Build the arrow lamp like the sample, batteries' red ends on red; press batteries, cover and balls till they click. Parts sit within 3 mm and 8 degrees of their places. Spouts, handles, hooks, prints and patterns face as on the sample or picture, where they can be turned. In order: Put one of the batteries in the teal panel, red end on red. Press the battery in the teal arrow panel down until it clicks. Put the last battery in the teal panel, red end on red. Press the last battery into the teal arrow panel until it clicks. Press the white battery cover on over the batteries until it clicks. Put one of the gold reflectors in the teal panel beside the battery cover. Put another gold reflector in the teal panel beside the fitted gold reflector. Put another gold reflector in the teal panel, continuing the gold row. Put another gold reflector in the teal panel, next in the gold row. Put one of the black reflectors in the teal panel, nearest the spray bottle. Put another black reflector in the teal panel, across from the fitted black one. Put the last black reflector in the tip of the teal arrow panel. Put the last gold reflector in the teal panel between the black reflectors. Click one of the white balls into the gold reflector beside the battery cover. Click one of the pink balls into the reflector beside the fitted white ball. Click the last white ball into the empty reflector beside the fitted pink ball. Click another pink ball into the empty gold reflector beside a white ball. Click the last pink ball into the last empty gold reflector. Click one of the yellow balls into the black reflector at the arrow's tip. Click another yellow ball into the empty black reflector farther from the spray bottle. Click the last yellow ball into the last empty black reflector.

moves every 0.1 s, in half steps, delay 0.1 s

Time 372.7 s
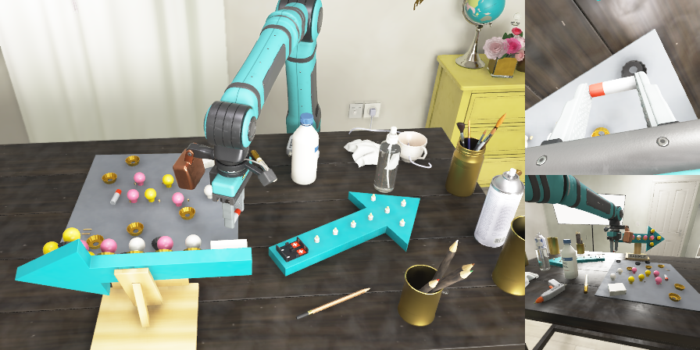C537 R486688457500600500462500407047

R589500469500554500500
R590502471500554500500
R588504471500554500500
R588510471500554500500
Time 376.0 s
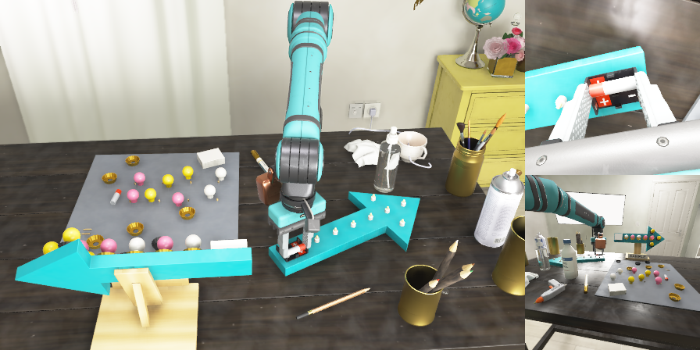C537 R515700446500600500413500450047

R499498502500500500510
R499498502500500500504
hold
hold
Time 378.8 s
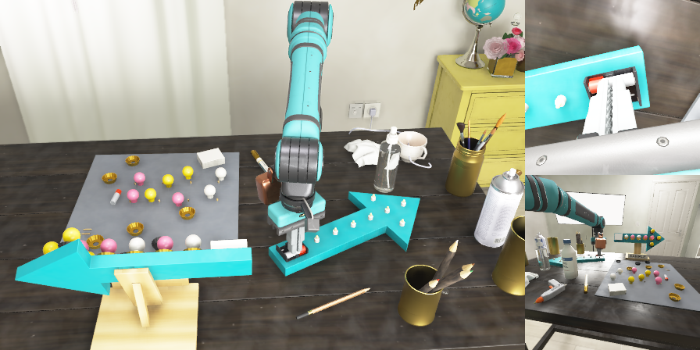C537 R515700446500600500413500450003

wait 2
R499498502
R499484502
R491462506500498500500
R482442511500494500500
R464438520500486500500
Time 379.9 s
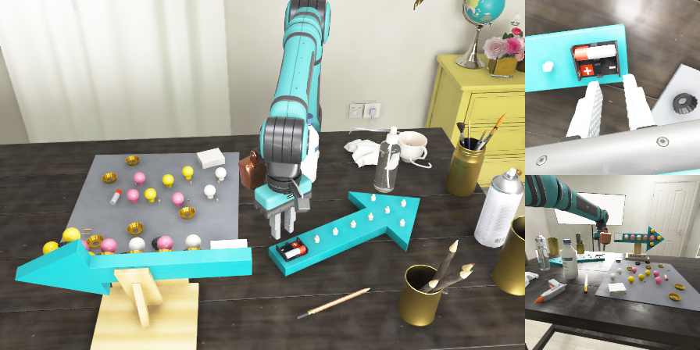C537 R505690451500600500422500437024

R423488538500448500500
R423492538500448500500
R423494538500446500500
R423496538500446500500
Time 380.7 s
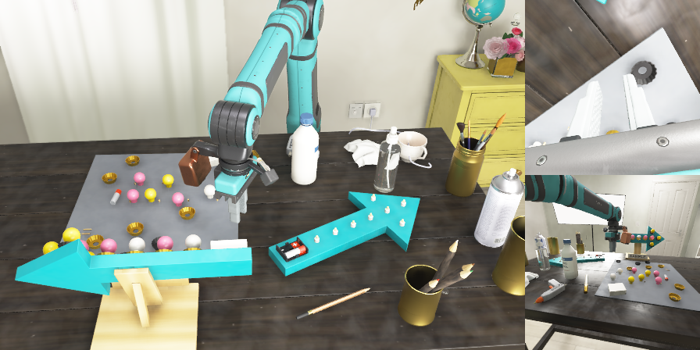C537 R482689462500600500468500405024

R423496538500446500500
R423498538500446500500
R424498540500446500500
R424498540500448502500
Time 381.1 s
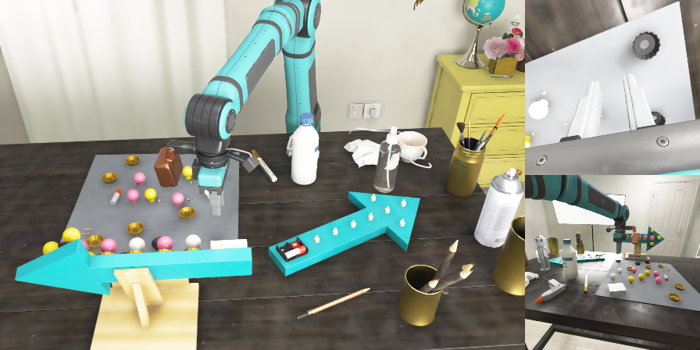C537 R470689468501600500497500400024

R423498538500448502500
R423500538500448502500
R423500538500448500500
R425500538500446500500
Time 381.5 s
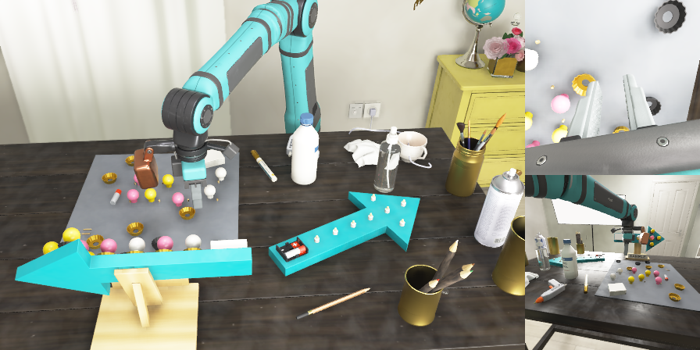C537 R458689474500600500525500403024

R424500540500446500500
R425500538500446500500
R424500540500448500500
R425500538500448502500
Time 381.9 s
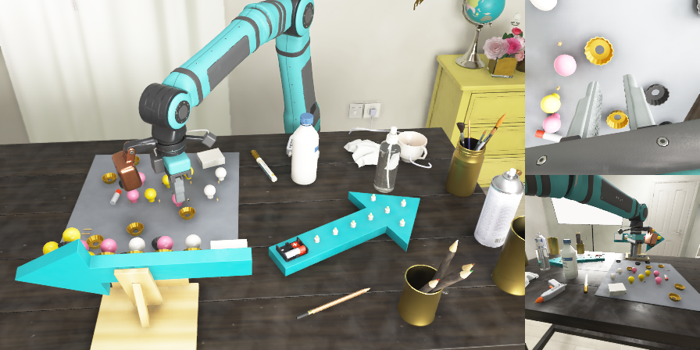C537 R446689479501600500551500414024

R425500538499448502500
R425500538499446502500
R426500540500446500500
R426502540500446500500
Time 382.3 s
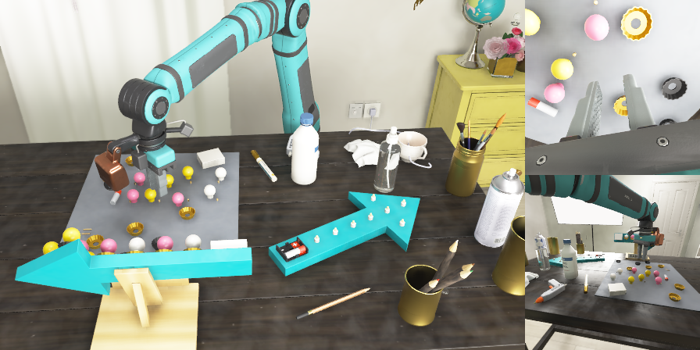C537 R434690485500600500573500432024

R425502538500448500500
R425502538500448500500
R425502538500448502500
R425506538500446502500
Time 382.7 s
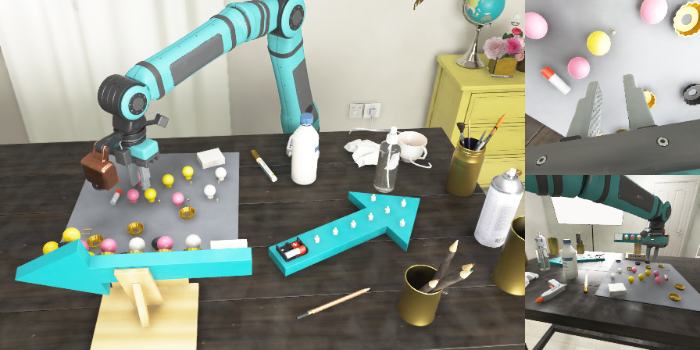C537 R422690491500600500589500455024

R425510538500448502500
R427516537500452500500
R431524536500458500500
R444538531500470500500
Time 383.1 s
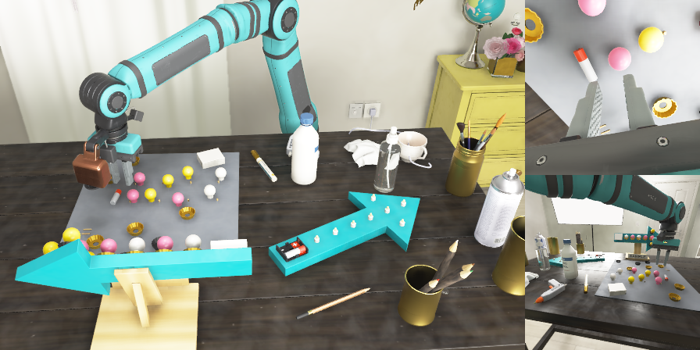C537 R410693496500600500598500480024

R458552523500480500500
R475554515
R487548507
R497530503
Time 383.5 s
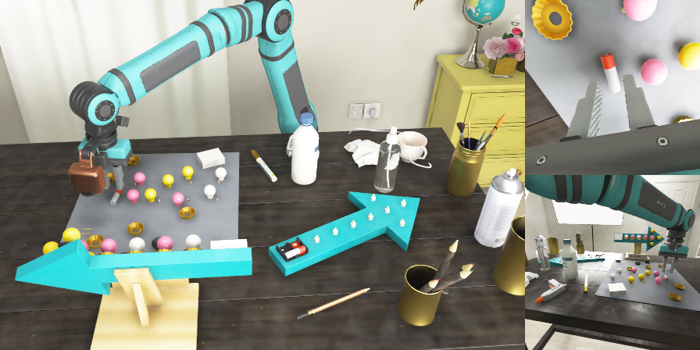C537 R405701499501600500599499489024

hold
R502504501
hold
hold
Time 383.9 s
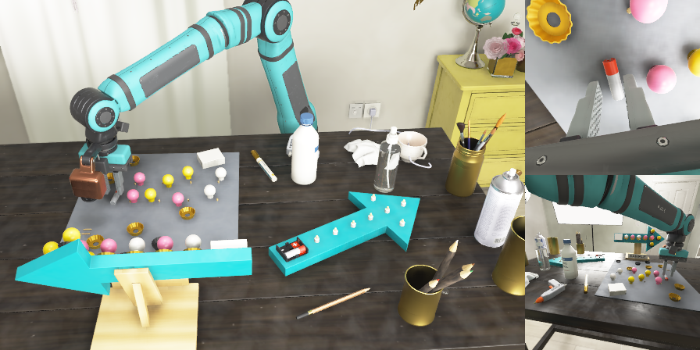C537 R405703499500600500599500489024

hold
hold
hold
R506496500
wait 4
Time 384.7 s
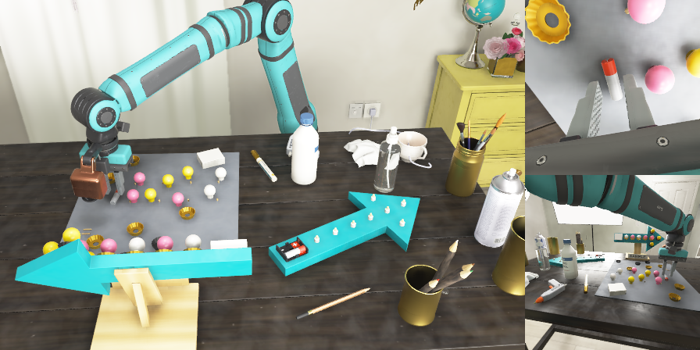C537 R405703499500600500599500489024

R502504501
R502512501500498500500
R502518501
R502518500
R502514501
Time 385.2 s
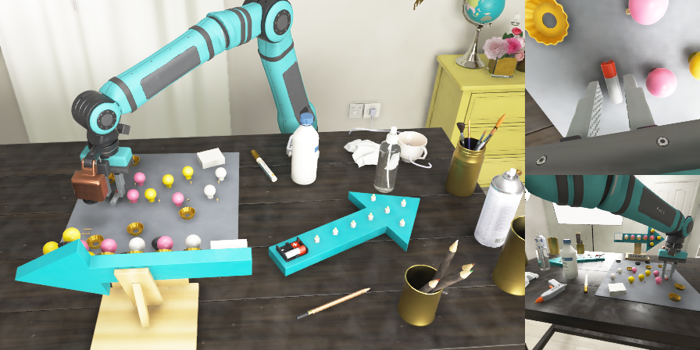C537 R405706499500600500599500490024

R502508501
hold
R502500501
hold
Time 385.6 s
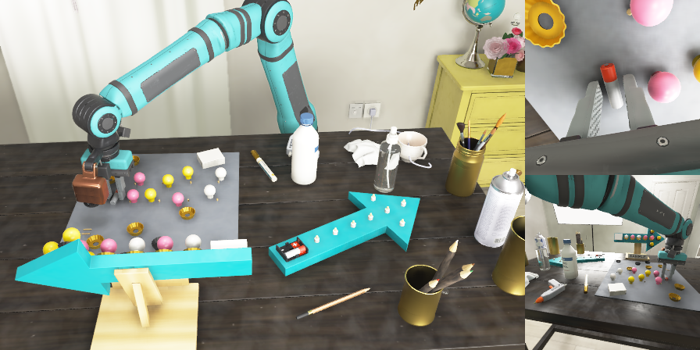C537 R405707499501600500599499490024

hold
hold
R502496501500500502485
hold
hold
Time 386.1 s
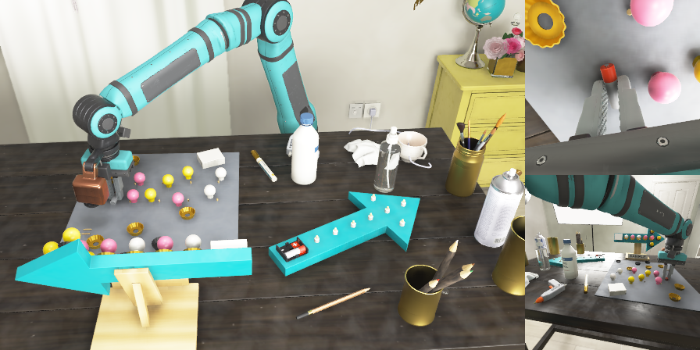C537 R405707499500600500599500490013

hold
R502496500498500500496
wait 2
R502498501500500500500
hold
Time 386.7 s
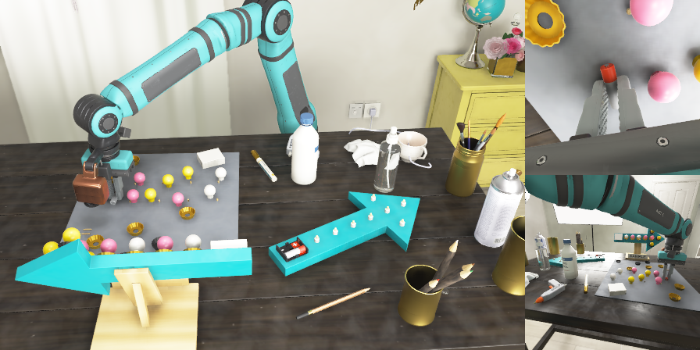C537 R405707499500600500599500490012

hold
hold
R502484501
R502468501
R504440501
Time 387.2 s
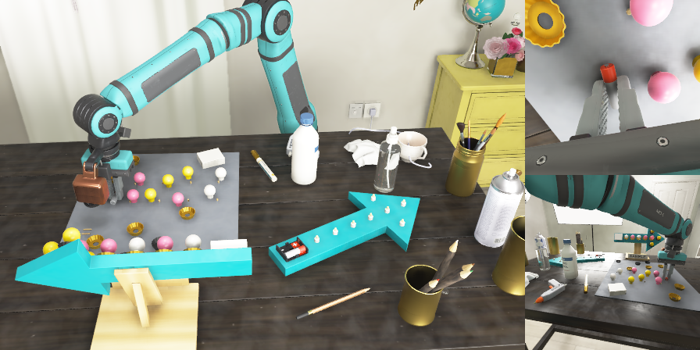C537 R405706499500600500599500490012

R512418497500502500500
R543412483500508500500
R580418467500514500500
R614440452500522500500
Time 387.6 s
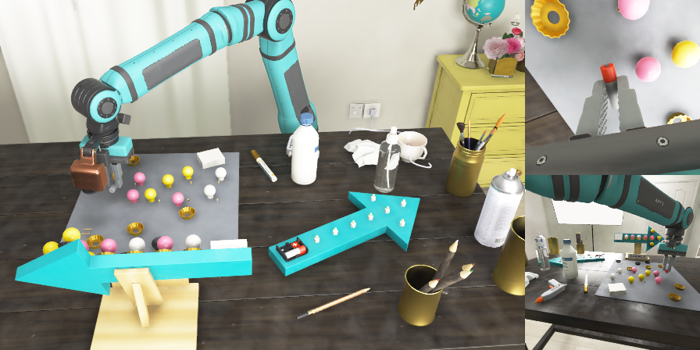C537 R408696498500600500599500488012

R634458443500528500500
R641474439500532500500
R645484438500534500500
R647488437500536498500
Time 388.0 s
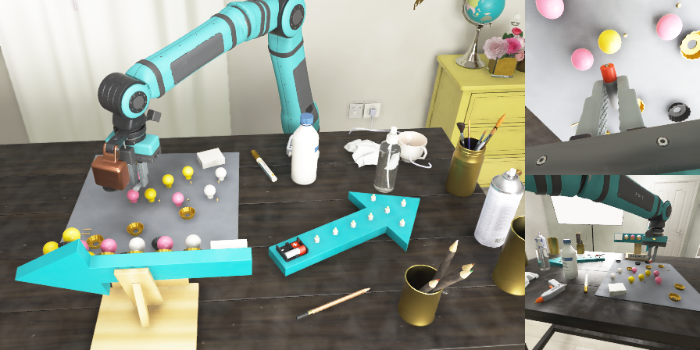C537 R430689488499600500596501471012

R648490439498536499500
R648494439498536499500
R647496437500534500500
R647496437500534500500
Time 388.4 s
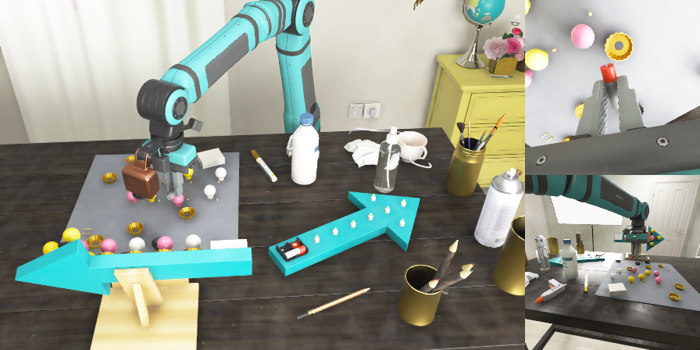C537 R452688478500600500589500454012

R649496437500534500500
R647496437500536498500
R647498437500536498500
R647500437500536498500
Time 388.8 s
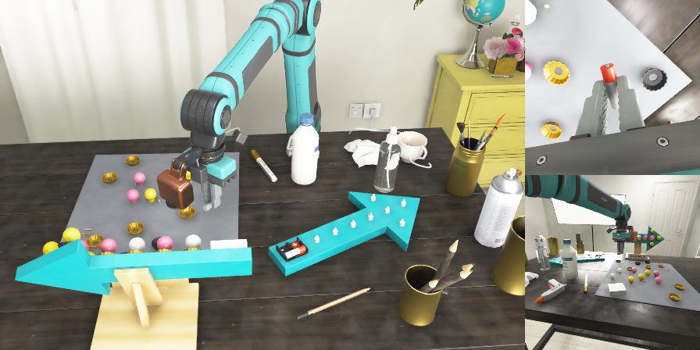C537 R475688468500600500578501438012

R647502437498534499500
R645504438498534500500
R641510439500534500500
R627522447500536500500
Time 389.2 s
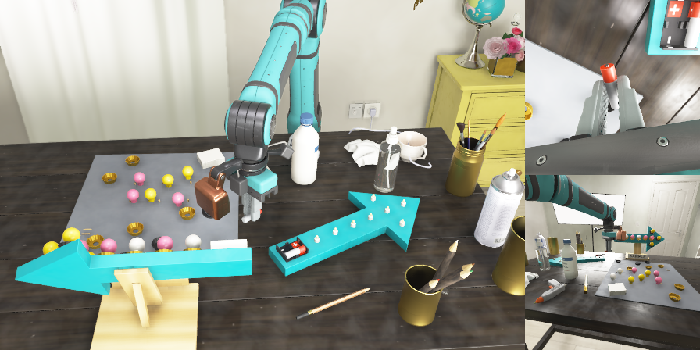C537 R497689458499600500565501424012

R608532454500534498500
R575538470500530498500
R545536482500522498500
R521526493500514498500
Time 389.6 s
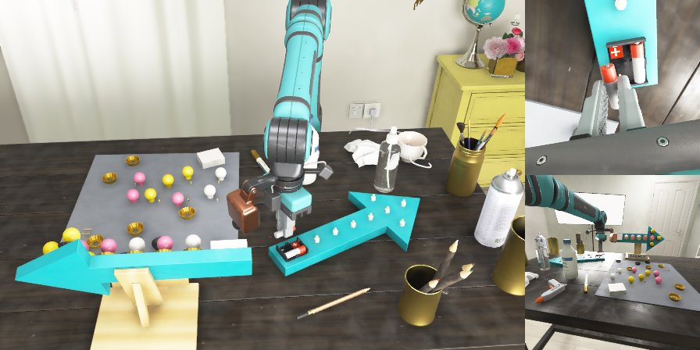C537 R511695452500600500552501415012

hold
hold
hold
hold
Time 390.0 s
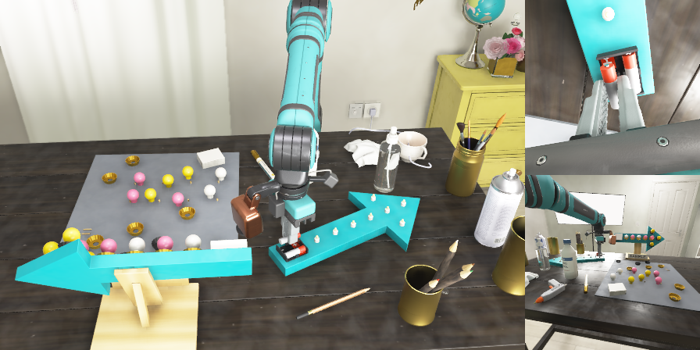C537 R512697451500600500549500413012

hold
hold
R499498502
R497498503
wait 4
R499504504
R499512504
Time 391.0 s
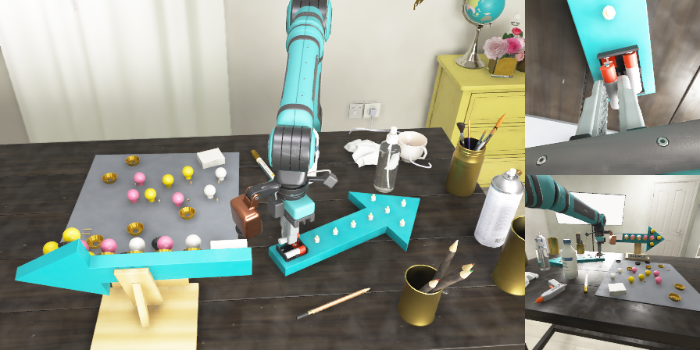C537 R512697451500600500549500413012

R501516504
R500516502
R500512502
R499510502
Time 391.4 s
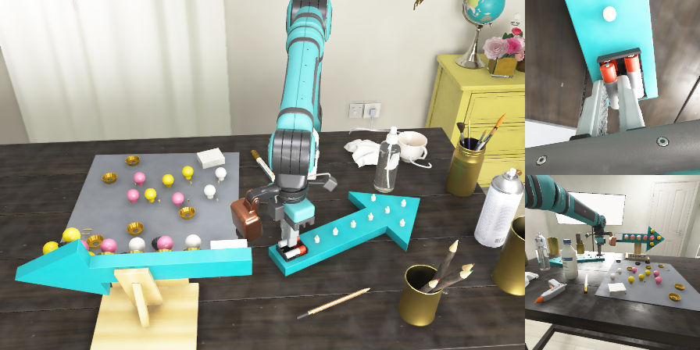C537 R512700451500600500549500413012

R499508502
R499506502
hold
hold
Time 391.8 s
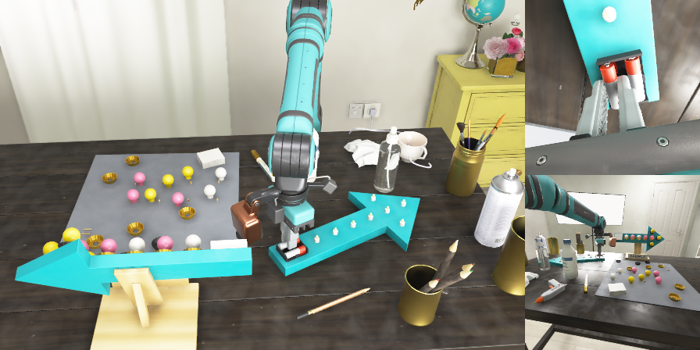C537 R512701451500600500549500413012

hold
R500498502500500500510
R500498502500500500504
hold
hold
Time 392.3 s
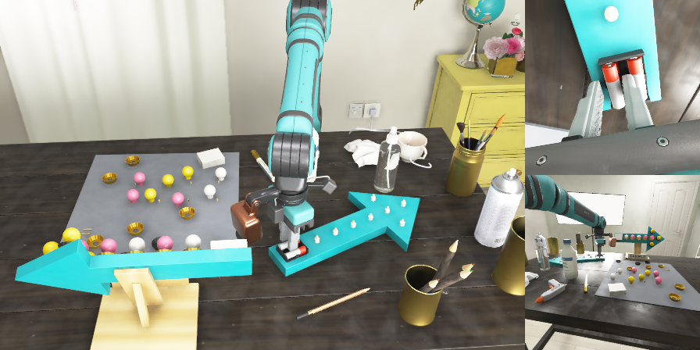C537 R512701451500600500549500413016

hold
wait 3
R499488502
R499478502
R499474502
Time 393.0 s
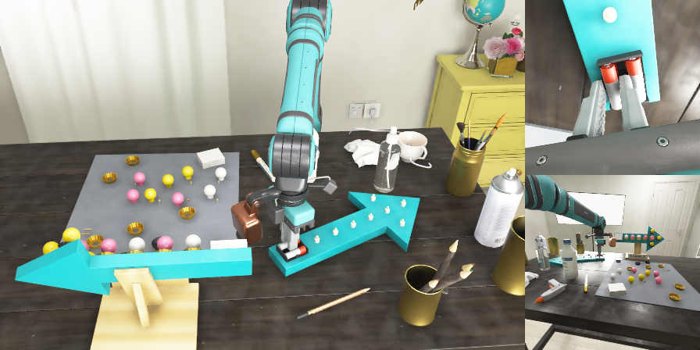C537 R512700451500600500549500413016

R499478502
hold
hold
hold
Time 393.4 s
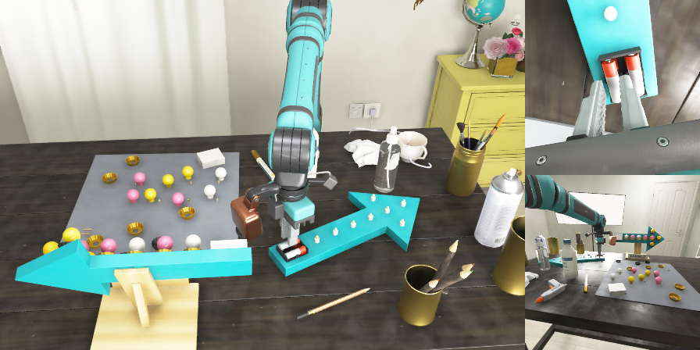C537 R512698451500600500549500413016

R500496502500500500490
hold
hold
hold
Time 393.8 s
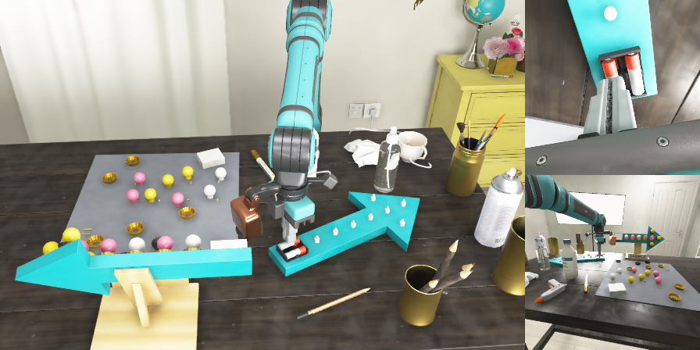C537 R512697451500600500549500413003

hold
R499500502
R499504502
R499508502
R500508502
R500508502
R500508502
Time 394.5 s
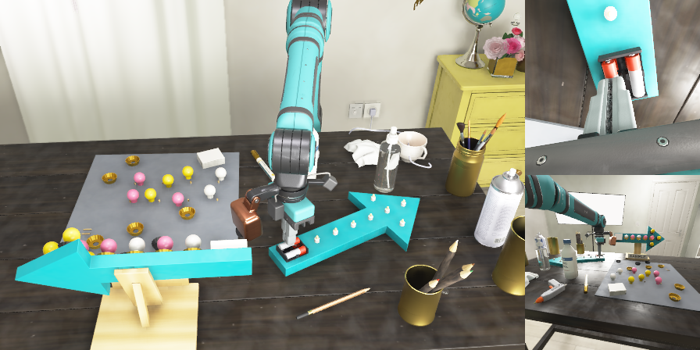C537 R512699451500600500549500413003

R500512502
R499512502
R499514502
R499514502
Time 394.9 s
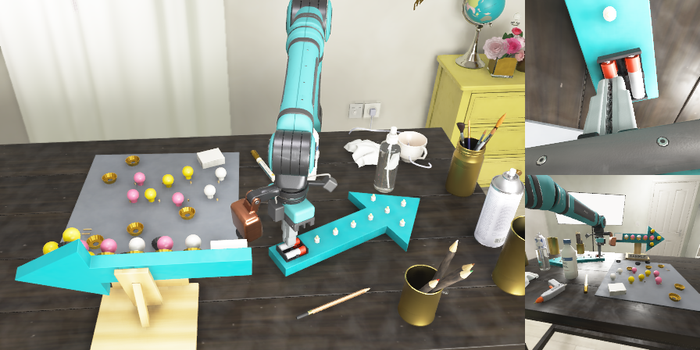C537 R512700451500600500549500413003

hold
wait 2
R499498502
R499484504
R493460514
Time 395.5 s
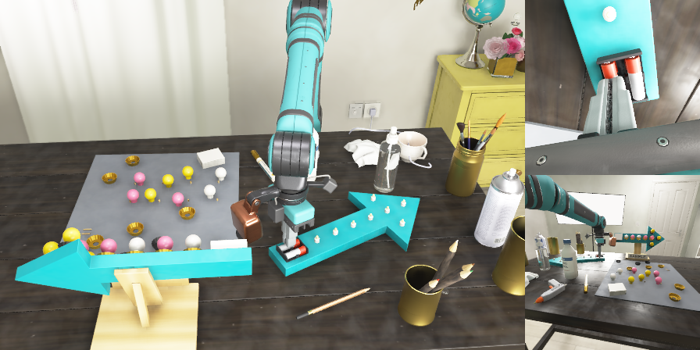C537 R512700451500600500549500413003

R485436531
R466430562498502500500
R447442592498504500540
R433464616500504500540
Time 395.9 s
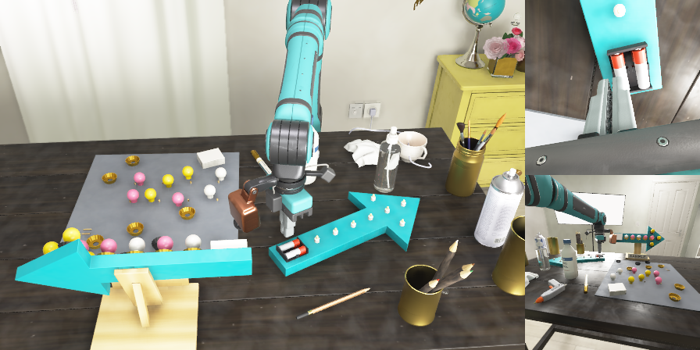C537 R509692456500600500549500413003

R426478629500504500540
R425488633500504500537
R423494635500504502500
R424496637500504502500
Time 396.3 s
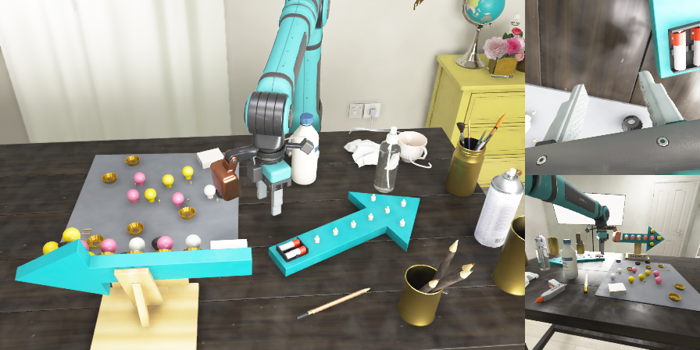C537 R498689475501600500547499412063

R424498637500504502500
R424500637500504500500
R423500635500506500500
R423502635
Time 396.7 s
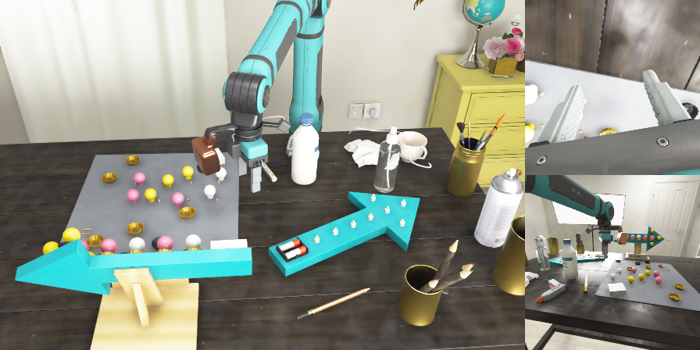C537 R486689496500600499545499411063

R425504635502504501500
R425506635502504501500
R425508635502504501500
R425514633500504502500
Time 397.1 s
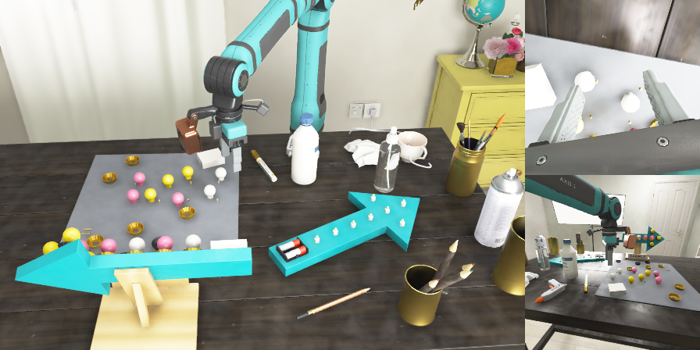C537 R475690517501600500543499410063

R428522628500504502500
R439538609500504502500
R454552584
R470554553
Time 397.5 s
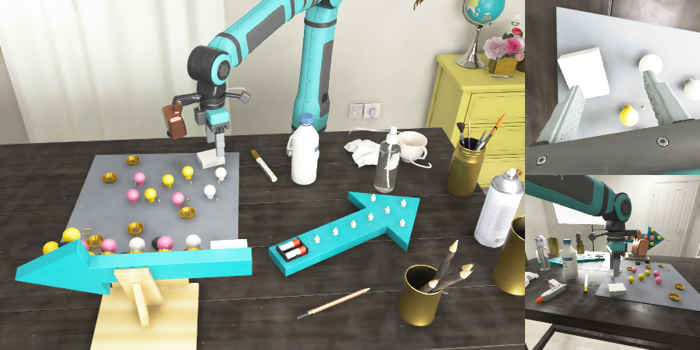C537 R464694535500600499541499409063

R485548529
R495532512
hold
hold
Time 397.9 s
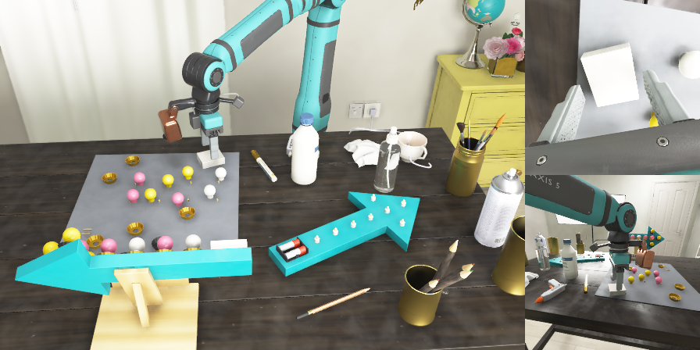C537 R461701540500600500540500408063

hold
R500498502
hold
R500500502
R500508502
R502516500
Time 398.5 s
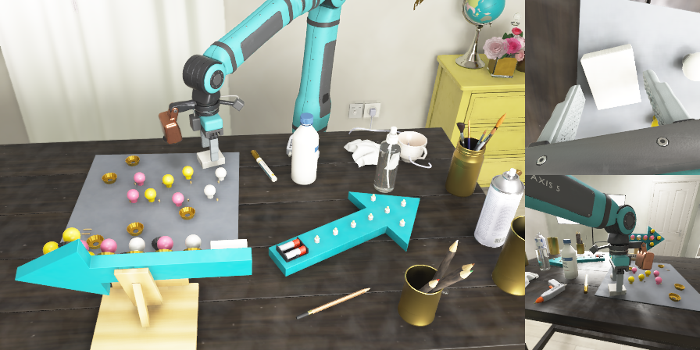C537 R461702540500600500540500408063

R502522500
R502524500
R500520502
hold
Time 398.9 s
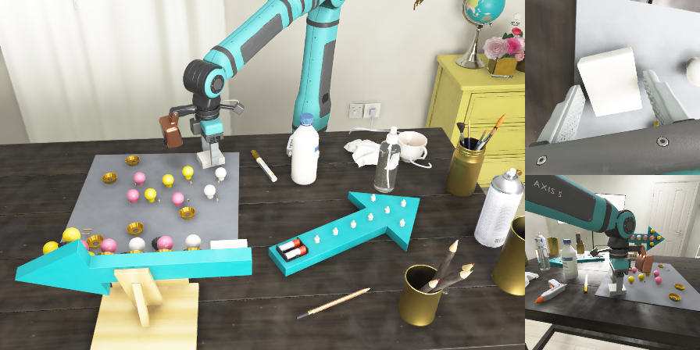C537 R461706540500600500540500408063

R500506502
hold
hold
hold
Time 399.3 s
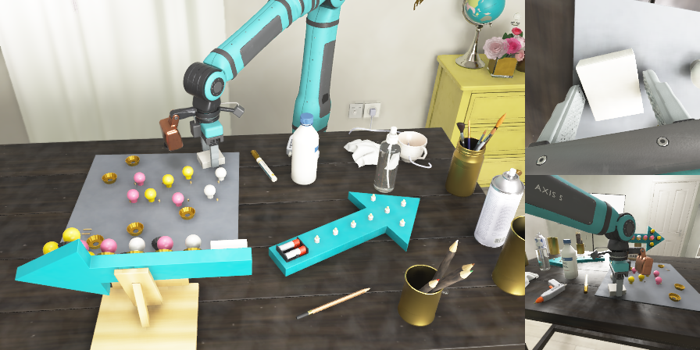C537 R461707540500600500540500408063

hold
hold
hold
R502498501
hold
hold
R502498501500500500483
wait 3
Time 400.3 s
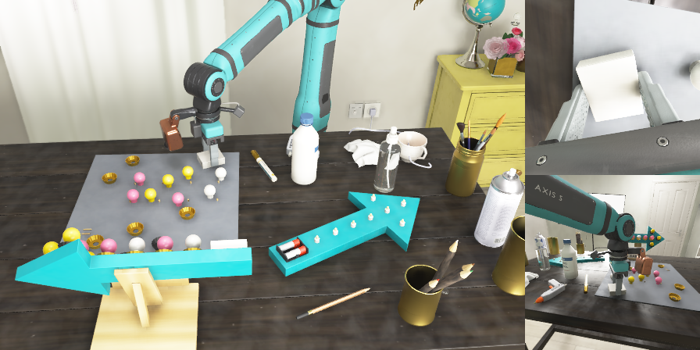C537 R461707540500600500540500408051

hold
R500498502500500500493
R500498502500500500504
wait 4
R502486501
R502468501
R504440499
R506418492
R524410463
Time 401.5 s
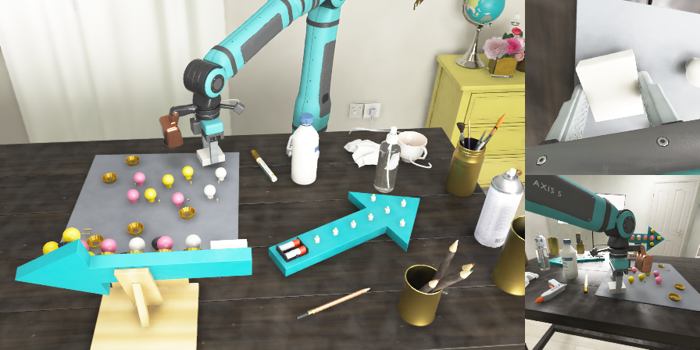C537 R462702540500600500540500408051

R542416429
R560436396500498500500
R572456378500496500500
R578470368
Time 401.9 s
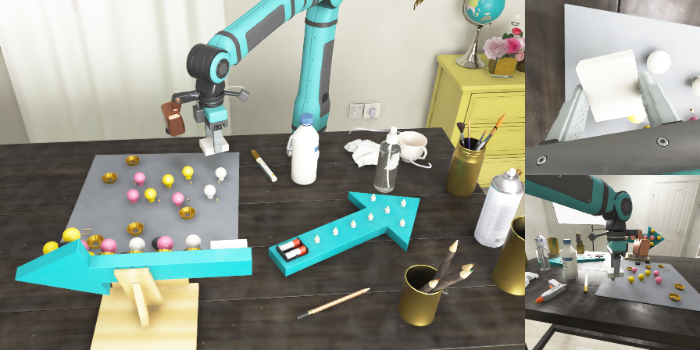C537 R467690529499600500541501409051

R581478366500496498500
R582484363498496499500
R582488363498496499500
R582490363498496499500
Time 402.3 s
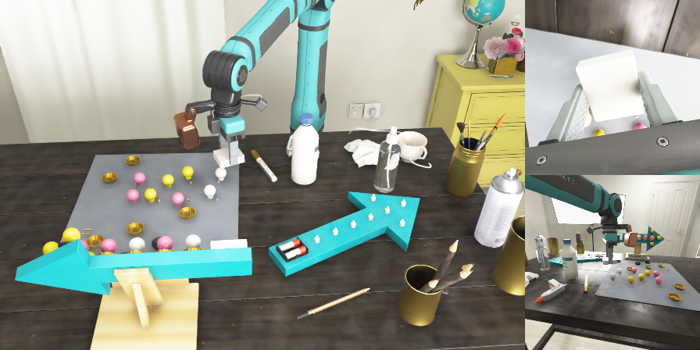C537 R479686509499600501543501410051

R582490363500496498500
R582492361500496498500
R582492361500496498500
R582494361498496499500
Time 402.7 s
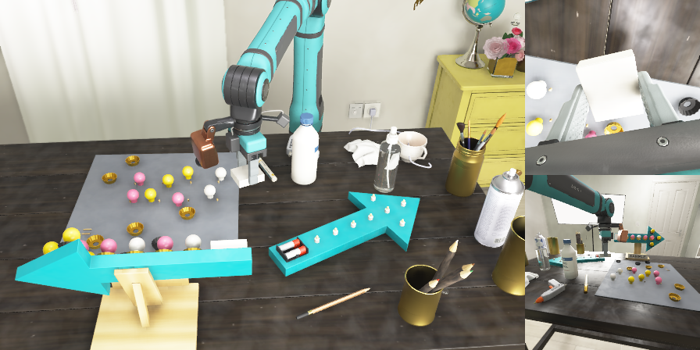C537 R492685487500600501545501410051

R581496364498496500500
R581500364498496500500
R578504368500496500500
R570516381500496498500
